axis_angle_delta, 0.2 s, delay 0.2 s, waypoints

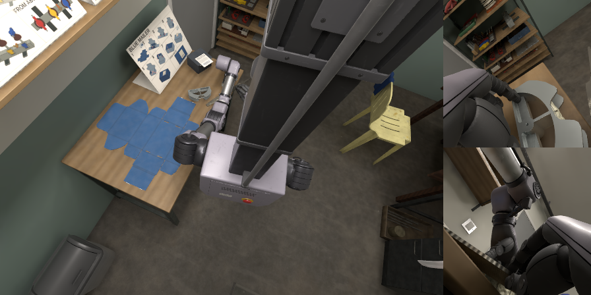R 649 77 838, 61 79 -7, -1 9 100, 0, tips 16 39 124, 21 53 125, 5 54 125, -11 54 121, -29 50 109. L 720 162 855, 1 1 -100, -99 11 -1, 56, tips 16 0 124, 25 -97 127, 5 -43 74, -11 -40 66, -27 -37 60. Base. Camera -300 98 1940, 43 -1 -90, 20 -97 10

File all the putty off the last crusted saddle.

right position: 0.0 -0.2 0.1; rotation: 0.61 0.79 -0.07 0.5; thumb: 0.6 3.6 -2.0; index: -0.2 -1.9 -1.0; middle: 0.0 -1.4 -0.8; ring: 0.0 -0.4 -0.2; little: 0.0 0.0 0.0
left position: -0.5 -1.3 -0.5; rotation: -0.03 -0.03 1.00 12.3; gripper: 8.2; thumb: 0.1 1.7 -0.4; index: 0.2 -2.4 -1.0; middle: 0.0 0.0 0.0; ring: 0.0 0.0 0.0; little: 0.0 0.0 0.0
base: 0.0 0.0 0.0
